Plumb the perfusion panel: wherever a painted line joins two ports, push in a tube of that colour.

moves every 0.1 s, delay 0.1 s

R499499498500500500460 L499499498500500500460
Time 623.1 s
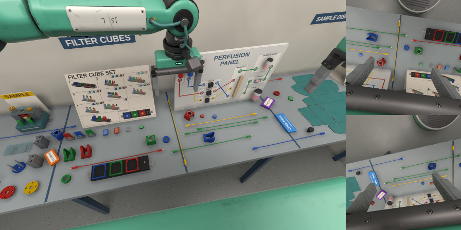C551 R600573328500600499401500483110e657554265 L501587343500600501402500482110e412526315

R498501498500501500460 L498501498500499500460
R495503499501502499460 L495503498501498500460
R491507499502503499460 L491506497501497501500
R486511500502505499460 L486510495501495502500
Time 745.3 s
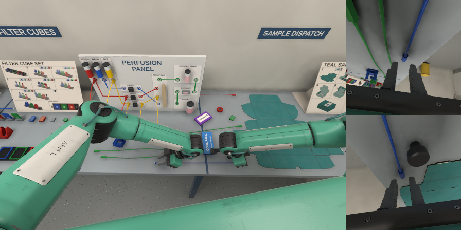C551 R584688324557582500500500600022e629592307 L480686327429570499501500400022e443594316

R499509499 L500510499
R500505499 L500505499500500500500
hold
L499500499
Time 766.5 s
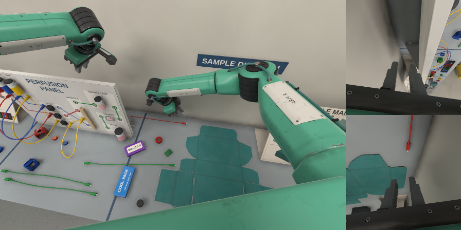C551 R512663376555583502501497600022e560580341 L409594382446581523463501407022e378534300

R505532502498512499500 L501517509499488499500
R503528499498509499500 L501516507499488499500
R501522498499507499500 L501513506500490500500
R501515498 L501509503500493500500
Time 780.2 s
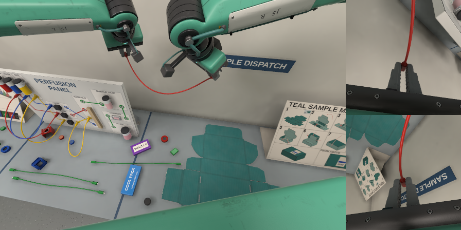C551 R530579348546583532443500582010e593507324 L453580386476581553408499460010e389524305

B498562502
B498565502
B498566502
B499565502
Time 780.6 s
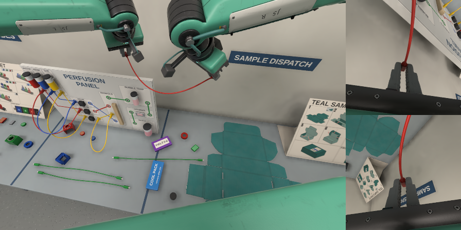C551 R531579348546583532443500582010e595507324 L455580387477581553408500460010e391524305

B499561502
B499554502
B498545502
B499535501
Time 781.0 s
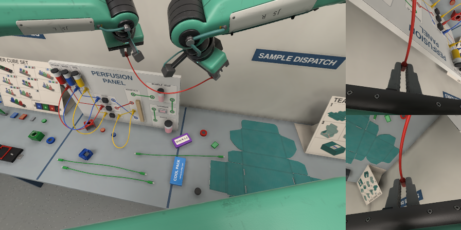C551 R532578348547582532443500582010e597507324 L455580387477582553408500460010e393524305

B499523500
B500510500
hold
hold
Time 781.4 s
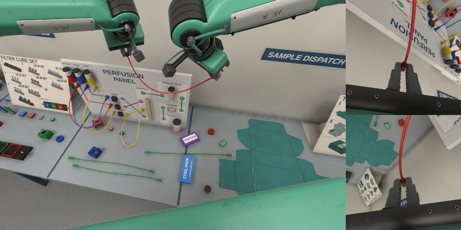C551 R532579348546583532443500582010e596507324 L455580387477581553408500460010e392524306

R497504498500498500500 L499505496500501500500 B500500500
R487509495500496500500 L492512491500503500500
R476517492500493500500 L486524485500505500500
R468525491500490500500 L484535481500508499500
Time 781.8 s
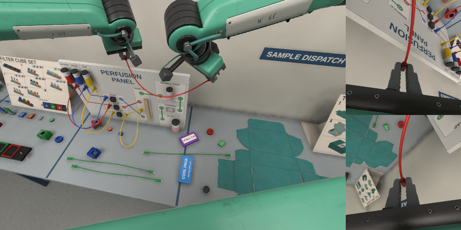C551 R525584347544583535437500578010e591509326 L452587383479581554406499465010e387526304

R465532492500487500500 L483544478500509499500
R463535493500486500500 L482548478500510500500
R462537495500486500500e461517517 L482550479500510500500
R462537496500486501500e461518515 L482551481500510500500
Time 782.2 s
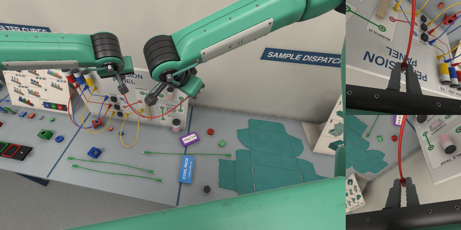C551 R512597344537583542424500565010e576515334 L445605375487581557403500478010e375536299

R462537498500486501500 L482551484500510500500
R463537500500486501500 L483552486500511500500
R463537502500486501500 L484553489500511500500e485526490
R463537504500486501500 L484553492500510500500e489526492
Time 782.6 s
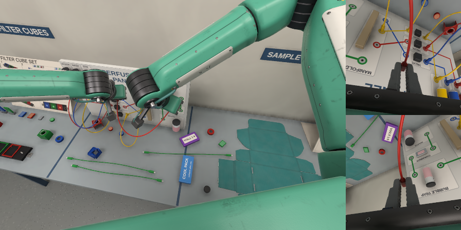C551 R494616345526583549412500547010e561524339 L437631370497581558400499495010e367548294

R464537507501485500500 L485552496500510500500
R465537509501486500500 L487551500500510500500
R468535512500487501500 L491544508500510500500
R472532514500487501500 L497536517500509500500
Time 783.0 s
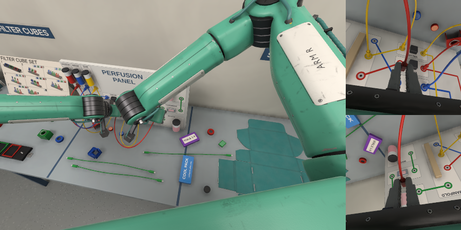C551 R481630348517583553405500531010e548535341 L432650371504582558400499508010e365559292

R481526517500489501500 L503525525500508500500
R489519518500492501500 L507515528500506500500
R496511516 L507507523500504500500
R500505510500498500500 L505502515
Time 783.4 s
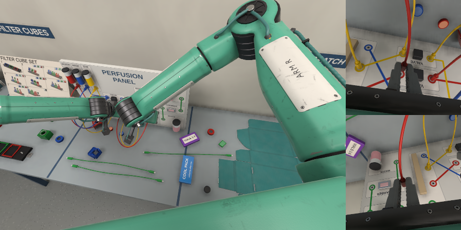C551 R474639356510583555402499519010e545542341 L433659382510582556402499517010e370563297

R501501505 L502499506
hold
L500498499501500500500
hold
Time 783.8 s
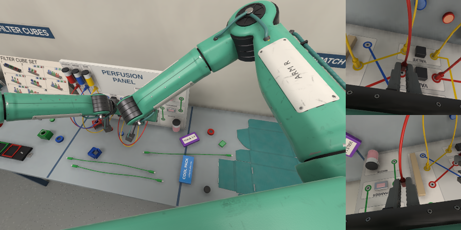C551 R474640357509583555402499518010e545542342 L433659383510582557402500518010e372563298

hold
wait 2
L502499499
R502499499 L503499499
L503499499
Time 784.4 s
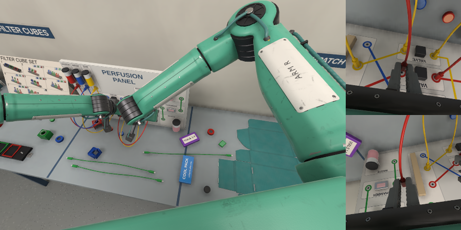C551 R474640357510583555402499518010e545542342 L434659383510581557402500518010e372563298

hold
hold
hold
L500499501
L499499502e504496504
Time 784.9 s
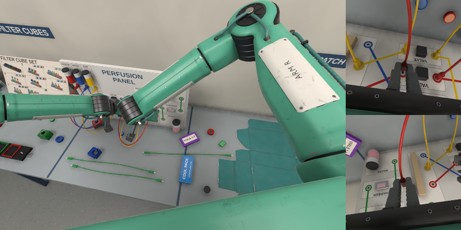C551 R475640357510583555402499518010e545542342 L434659384510581557402500517010e372563298

L500499503
L501498504
L502498504
R501499499 L503499504
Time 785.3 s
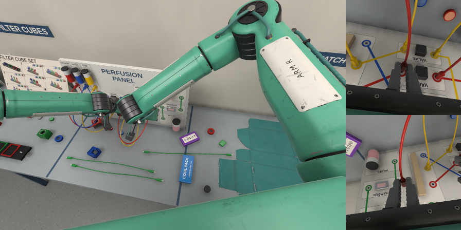C551 R475638357510583555402499518010e546541342 L433657385510582557402500517010e373561299

L503499506
L502499508
L502499510502500500500
L502499512503500500500
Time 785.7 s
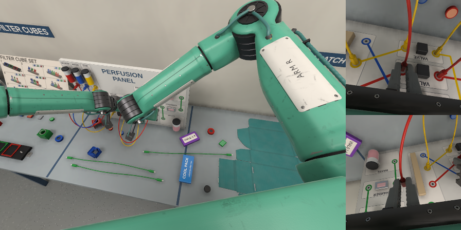C551 R474638358510583555402499518010e546541343 L434657388510582557402500518010e375561302

L502499514504500500500
L502498516
hold
hold
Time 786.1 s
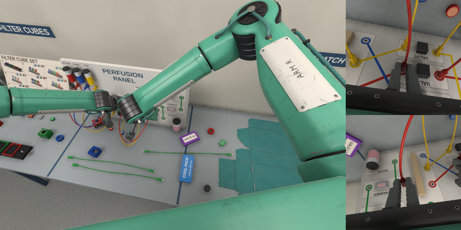C551 R475638358510583555402499518010e546542344 L434657389510582557402500518010e376561303

L501498509
L501499503501500500500
L501499500
L501499498500500500500
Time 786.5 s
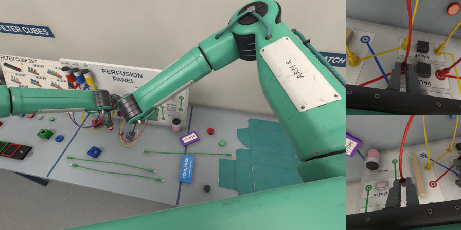C551 R475638358510583554402499519010e546541342 L434657388510582557402500518010e375561301

L501499498
L501499498
hold
hold
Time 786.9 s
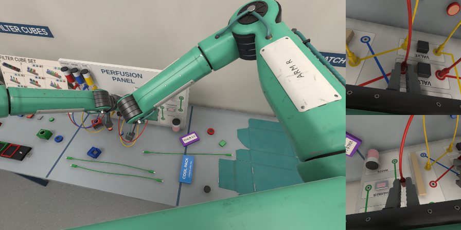C551 R474638357510583555402499518010e546541342 L434657388510582557402500518010e375561301

R500495499 L501499499500500501512
R499489499
R497480499 L501498498
R494474500 L500495495
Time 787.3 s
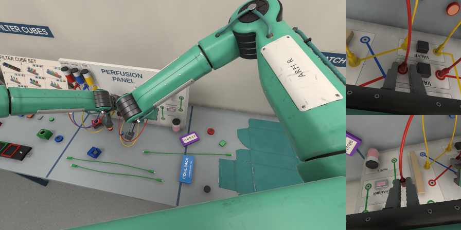C551 R474635357510583555402499518010e546539341 L434657388509582557402499518022e375561301

R491467501e497480496 L499491490500499500500
R488465501 L497486484
R484469501 L494479479500497500500
R481479502 L490473476500496500500
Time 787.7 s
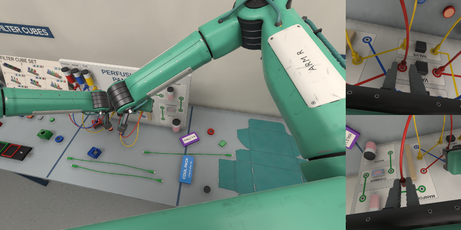C551 R468622358510583554402499518010e544532339 L432653382508582557401499516022e370558297

R480493504 L485465477500495500500
R480508503 L480459480500494500500
R482522503 L476454484500494500500
R485530503 L474452487500494500500
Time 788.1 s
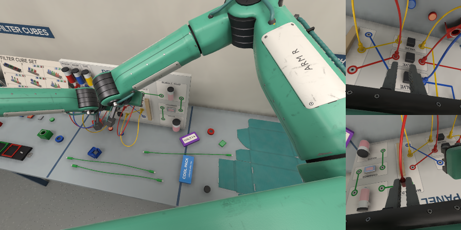C551 R460624360510583555402500519010e536535339 L424636374504581558400499508022e361549287

R489535504 L471458485499494500500e482475472
R493535507 L470468481499494500500e482481470
R497531513 L472487478500494500500
R501526521 L476505476500494501500
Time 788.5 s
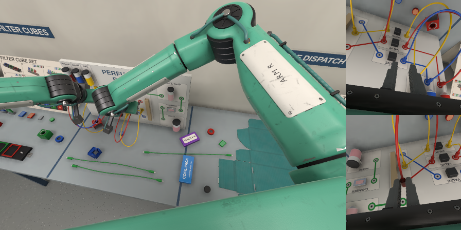C551 R456638364510583555402499519010e531545339 L412623366499582558400500499022e353542274

R503518526 L483520479500495501500
R506512526 L490527483500496500500
R506506520 L496524488500497500500
R504502512501500500500 L500516492500498500500
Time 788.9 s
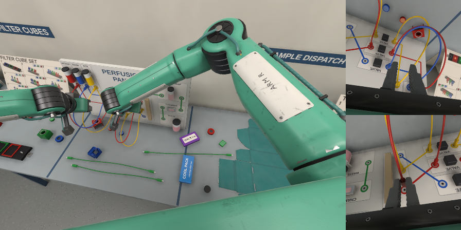C551 R457645373510583555402499518010e532551340 L406632359496582557400500493022e349548269

R503499505 L501507495
hold
R501499499
hold
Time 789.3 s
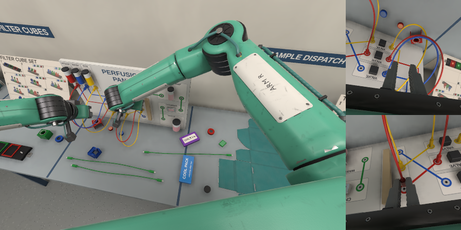C551 R457645375510583555402499518010e532551340 L406635358495582557400500492022e349549269

hold
hold
R504498501
R506498504499501499500
R506499506
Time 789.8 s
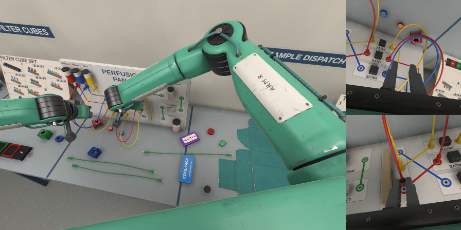C551 R458645376510583555402499519010e532551340 L406635358495582557400500492022e349549269

R504499506
R503499505
R502499505
R502499506
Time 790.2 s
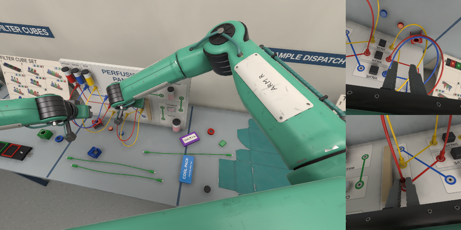C551 R459645379511583554402500519010e533551340 L406635358495582557400500492022e349549269

R504499508501500500500
R505499512502500500500
R506498515504501500500
R507498517
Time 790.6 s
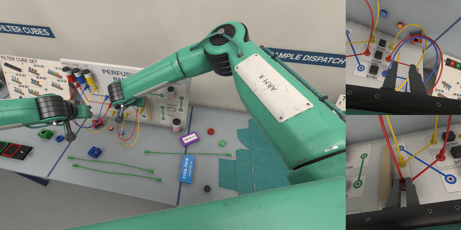C551 R459645381511583554402500519010e533552341 L406635359495582558400500492022e349549270

R507498518505501500500
R507498516
R507498515
R505498511503501499500
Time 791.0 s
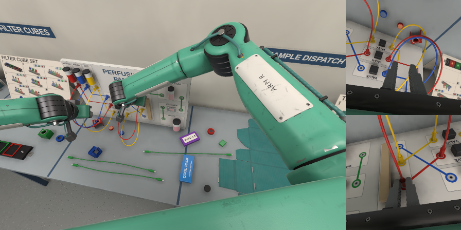C551 R459645382510583555402500519010e534552342 L406635359495582558400500492022e350549271

R504499506502501499500
R503499502501500500500
R502499499
hold
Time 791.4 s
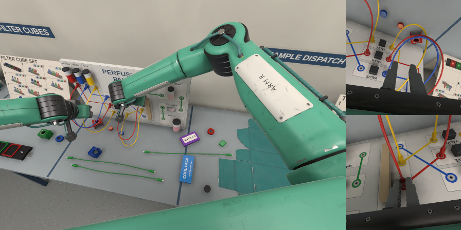C551 R459645381510584554402500519010e534552341 L406635359495582557400500492022e349549269

hold
hold
R503499500500500500512 L501497498500498500500
R503499501 L500496497500497500500
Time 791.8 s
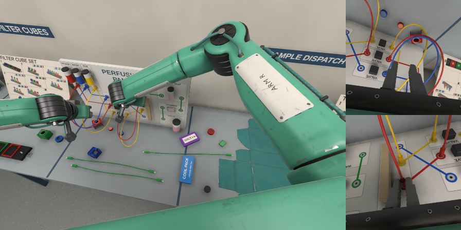C551 R459645381510583554402500519010e534552340 L406635358495582557400500492022e349549269

R502498499 L499494495500495500500
R500495494501501499500 L497492493500492500500
R498490487501503500500 L497490491499490500500
R497486481500505500500 L497489490499490500500e501495501
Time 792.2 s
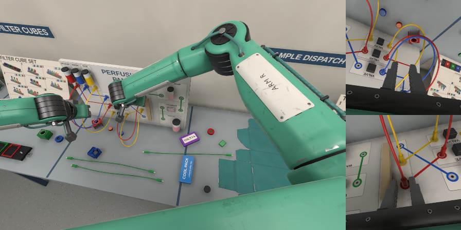C551 R459644379511583555402500520022e533550340 L405633356490582557402500482022e348548267

R499482475500509500500 L497489490500490500500e502493502
R502480469500513500500 L497490491500489500500e501497501
R506479467500517500500 L497489491499489500500e501498501
R508480467500519500500 L497489490499490500500e501497501
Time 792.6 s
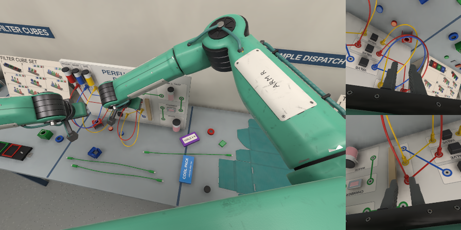C551 R459636369519583552406500534022e530546339 L403629352482582554405500467022e348546267

R511480469500520500500 L497488490500490500500
R514480470500520500500 L497490489500489500500
R514482472500519499500 L497490490499489500500
R512484476500517499500 L498490492499491500500
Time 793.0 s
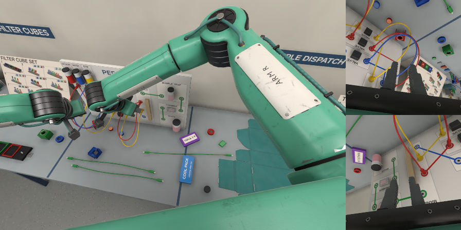C551 R463629356534583545420500559022e529542338 L401625348474583550412501453022e348545267

R509488482500512500500 L499492494500493500500
R506491488500508500500 L499495495500496500500
R504495494 L500497497500498500500
hold
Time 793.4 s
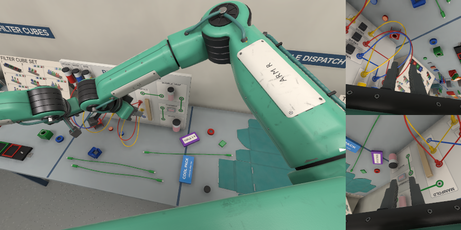C551 R466624350541582539430501572022e528541338 L400623346470583547416501446022e348545266

hold
hold
B501503500
B502506500
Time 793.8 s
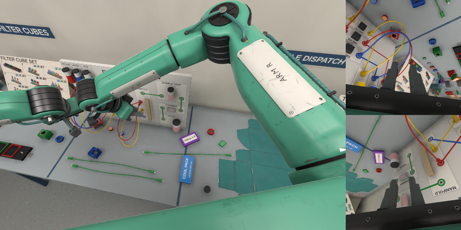C551 R466624350541582539430501572022e528541338 L400622346470583547416501445022e348545267

B504510500
B505514500
B507519500
B509523500
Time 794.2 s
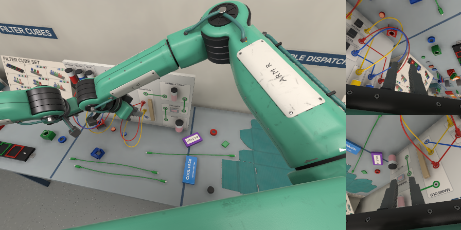C551 R466624350541582539430501572022e528541338 L400623346470583547416501445022e348545266

B511527500
B513531500
B514534500
B515538500
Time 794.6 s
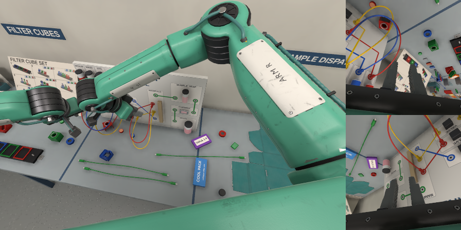C551 R466624350541582539430501572022e530541337 L400623346470583547416501445022e350545266

B516542500
B518545500
B520548500
B521552500
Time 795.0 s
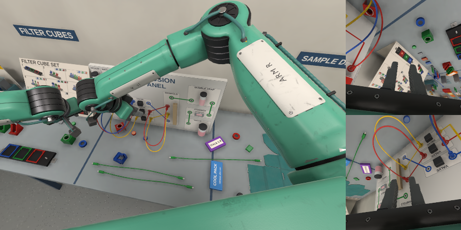C551 R466624350541582539430501572022e531541337 L400622346470583547416501445022e351545266

B522555499
B523557500
B524560500
B524562500
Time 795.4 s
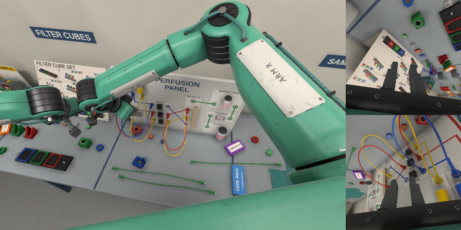C551 R466624350541582539430501572022e528541338 L400623346470583547416501445022e348545266

B525564500
B526566500
B527568500
B528569500
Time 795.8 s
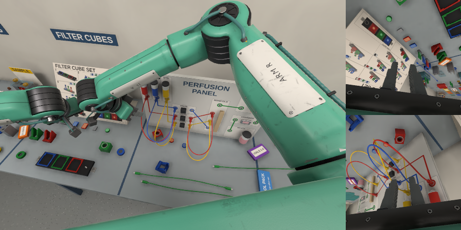C551 R466624350541582539430501572022e528541338 L400623346470583547416501445022e348545267

B528570500
B528571500
B528572500
B529572500
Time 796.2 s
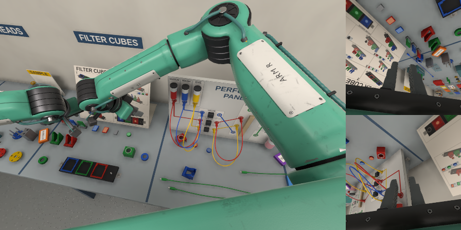C551 R466624350541582539430501572022e532541337 L400623346470583547416501445022e352545266

L501499499 B529572500
B529572500
B529572500
B529572500
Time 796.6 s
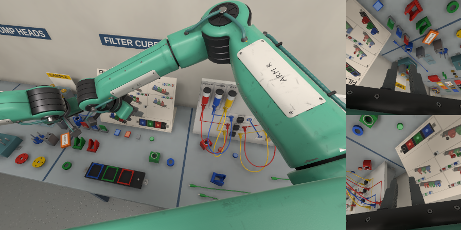C551 R466624350541582539430501572022e532541337 L400623346470583547416501445022e352545266

B528571500
B527569500
B527568500
B527566500
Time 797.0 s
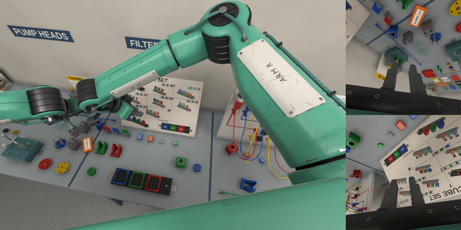C551 R466624350541582539430501572022e532541337 L400623346470583547416501445022e352545266

B526565500
B525562500
B524560500
B523558500
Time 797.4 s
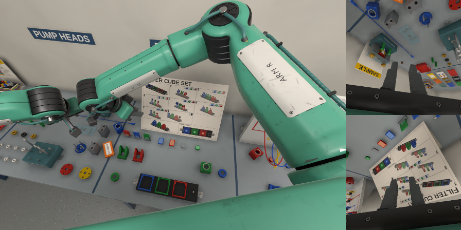C551 R467624350541582539430501572022e529541337 L400623346470583547416501445022e349545267

B522555500
B521552500
B519549500
B518546500
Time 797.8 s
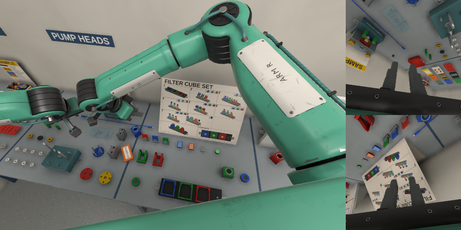C551 R467624350541582539430501572022e529541337 L400623346470583547416501445022e349545266

B517542500
B516539500
B514535500
B512531500
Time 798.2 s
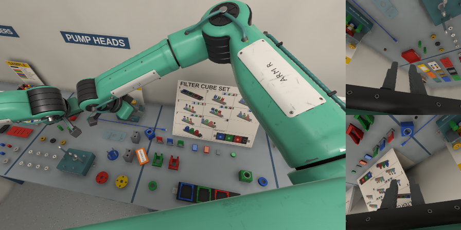C551 R467624350541582539430501572022e531541337 L401623346470583547416501445022e351545266

B511527500
B509524500
B508520500
B506515500
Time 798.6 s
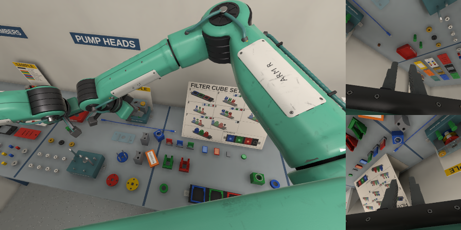C551 R467624350541582539430501572022e530541337 L401623346470583547416501445022e350545266

B504511500
B502506500
hold
hold
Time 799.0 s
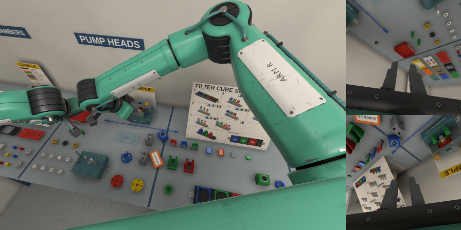C551 R467624350541582539430501572022e529541338 L401623346470583547416501445022e349545267

hold
hold
hold
R505504502500502500500 L500504504500498500500
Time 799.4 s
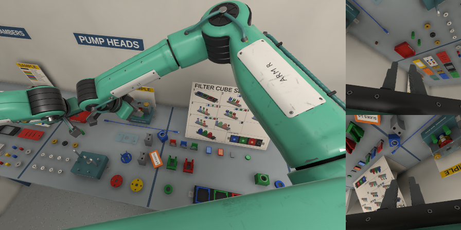C551 R466625350541582539430501572022e528541338 L400623346470583547416501445022e348545267

R511509505500505500500 L501509510500496500500
R520518510500509500500 L503518520500493500500
R526526513501513500500 L502526527500490500500
R529531516501515500500 L501531532499488500500
